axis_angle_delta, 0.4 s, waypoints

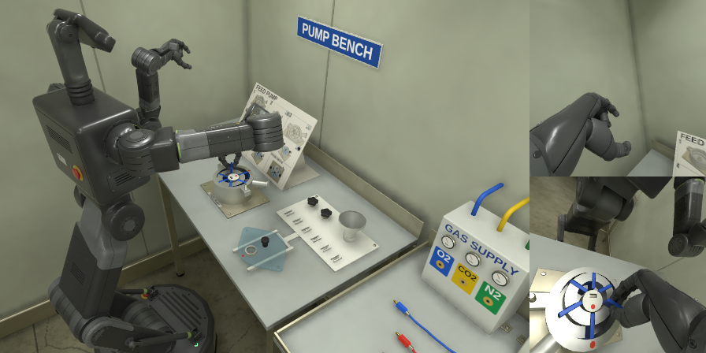R 403 -118 106, 2 -1 -100, -72 70 -2, 3, tips 15 36 124, 23 54 126, 7 54 125, -10 43 56, -22 42 51. L 469 159 429, 77 0 -64, -49 -64 -59, 34, tips 15 -13 124, 15 -81 126, 6 -43 74, -10 -41 66, -21 -39 60. Base. Camera -375 -1004 910, 60 55 -59, 68 -74 0

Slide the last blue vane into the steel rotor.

right position: 0.0 0.0 -0.8; gripper: 0.0; thumb: 0.2 1.5 -0.6; index: -0.2 -0.9 -0.3; middle: -0.1 -0.8 -0.4; ring: 0.0 -0.1 0.0; little: 0.1 0.0 0.0
left position: 0.0 0.0 0.0; gripper: 3.3; thumb: 0.0 0.0 0.0; middle: 0.0 0.0 0.0; ring: 0.0 0.0 -0.1; little: 0.0 0.0 0.0
base: 0.0 0.0 0.0
